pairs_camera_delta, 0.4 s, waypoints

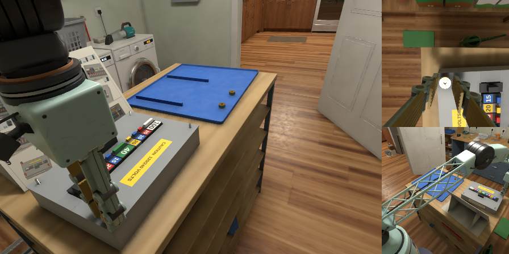R -152 149 402, 9 83 56, -79 -28 55, 35. Base. Camera 1312, -9 -83 -55

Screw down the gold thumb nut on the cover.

rotation rx=+0.0 ry=+0.4 rz=+0.2 grip=-35
